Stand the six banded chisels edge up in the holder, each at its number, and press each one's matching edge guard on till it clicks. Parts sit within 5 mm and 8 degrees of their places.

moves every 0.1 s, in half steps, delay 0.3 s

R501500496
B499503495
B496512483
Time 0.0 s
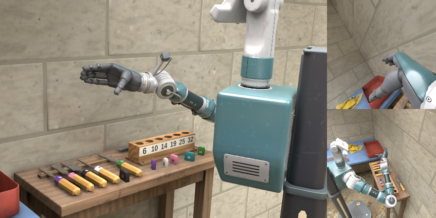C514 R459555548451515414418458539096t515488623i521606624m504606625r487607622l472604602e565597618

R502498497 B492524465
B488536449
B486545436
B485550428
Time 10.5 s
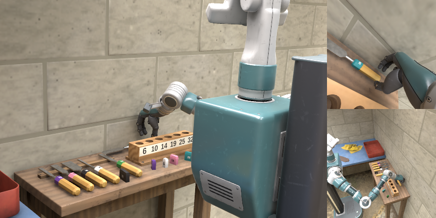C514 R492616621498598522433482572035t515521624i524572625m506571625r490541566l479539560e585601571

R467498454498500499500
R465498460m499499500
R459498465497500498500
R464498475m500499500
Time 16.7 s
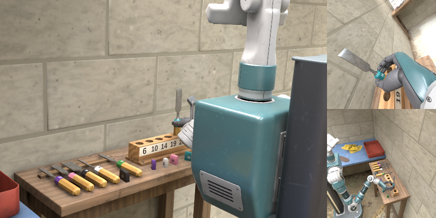C514 R519601610441517579580506559022t514528624i524564625m506566625r490543556l478542551e589640532

Rm500504500r500499502
Ri500503500r500498506l501498505
Rr500499504l501499504
Rr500499506l501498504
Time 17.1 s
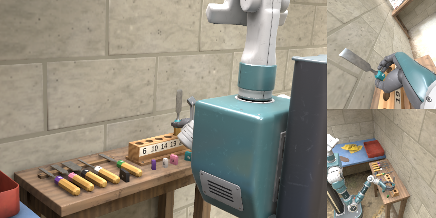C514 R519602610441517579580506559029t514525624i524569625m506569625r490543556l478541551e589640531

Rt501499501r500499505l501499503
R502498494r500499503
R512496481r500500502l500500502
R522496469501498498500
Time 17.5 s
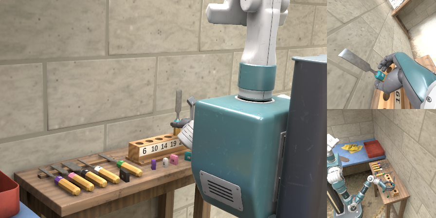C514 R519602610441517579580506559033t514523624i524571625m506571625r490541563l479539556e589640531

R523494464506492492500r500500501e550496488
R516496467514482485500t500498500i500503500m500502500l500501501e574486496
R506498469524470476500e603470501
R499500469533462467500e620454505
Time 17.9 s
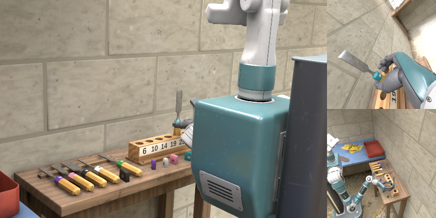C514 R522601606440518578580505560034t515522625i524571625m506571625r490541566l479539559e591641529

R495500471537458463500e624436513
R489500471537456463500e616424519
R482498471532454462500e601414530
R475496470529454459500e582404541
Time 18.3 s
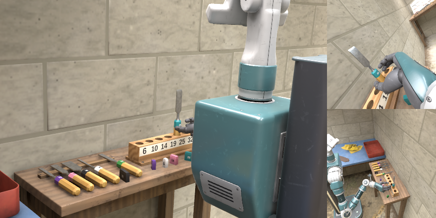C514 R522601600428517567564480574038t515520625i524574625m506573625r490540566l478539560e609636529

R466494471524454456500e564394557
R461492472520454455500e547384570
R452492470516454454500e527376579
R449492471513458454500
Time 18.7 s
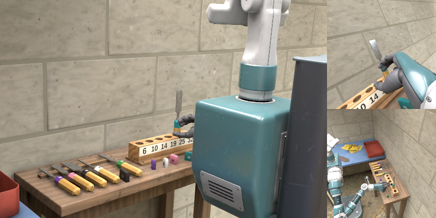C514 R518601594416526547530450581038t515520625i524574625m506573625r490540566l478539560e629620535

R454492474510464457500
R459492478507470462500
R463492482505474468500
R465492483503476470500
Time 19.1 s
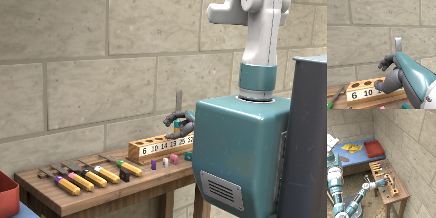C514 R509601588417549525487439578038t515520625i524574625m506573625r490540566l478539560e635597550

R465494483502478471500
R462492483502478471500
R461494482503476470500
R459494481506472466500
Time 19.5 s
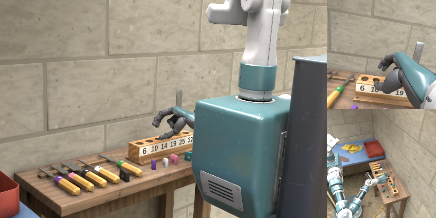C514 R502600584427567513460442571038t515520625i524574625m506573625r490540566l478539560e631586558

R453496476505466464500
R447496474508460461500
R444500471509454459500
R446502468511448460500
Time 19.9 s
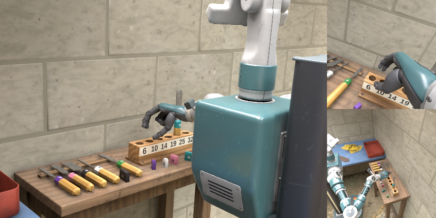C514 R495600581441581503437452561038t515520625i524574625m506573625r490540566l478539560e622585565

R449504468513444464500
R456508468513440470500
R462512471512438474500
R470518474513436480500
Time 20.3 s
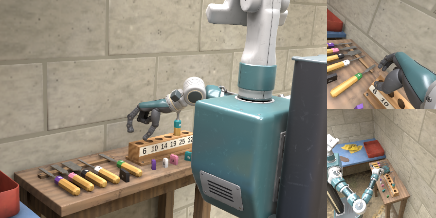C514 R484601575467594493410471533038t515520625i524574625m506573625r490540566l478539560e605584573

R476520476514436485500
R481524475513434490500
R483524477511434493500
R484526478511434493500
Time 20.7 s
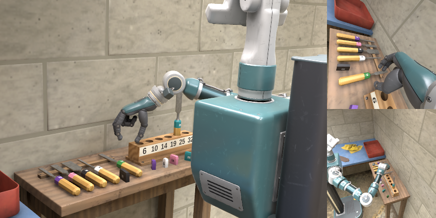C514 R478604570487599492402486490038t515520625i524574625m506573625r490540566l478539560e588583577

R488526480509440495500
R491526483509450495500
R494528488505470496500
R496528492504486498500
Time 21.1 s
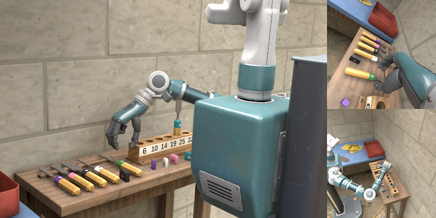C514 R475609566495600495416493447038t515520625i524574625m506573625r490540566l478539560e575585577

R501520496500496500500
hold
hold
hold
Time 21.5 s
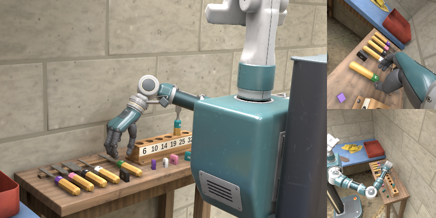C514 R474615564498600497427497431038t515520625i524574625m506573625r490540566l478539560e569586576

R501516498
R504530498503502500500t500504500i500498500m500497500
R504538498t500510500i500492500m500492500
R502528497t500513500i500489500m500488500
R500518497t500505500i500489500m500490500
